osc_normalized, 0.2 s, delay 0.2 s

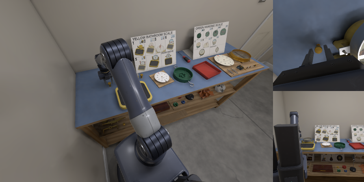R 613 13 43, -1 -1 -100, -19 -98 1, 38. Base. Camera 6 115 675, 53 -31 -79, -51 -86 0

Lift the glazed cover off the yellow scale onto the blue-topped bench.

[-0.001, -0.001, 0.094, -0.008, -0.011, -0.183, 0.31, 0.000, 0.000, 0.000]
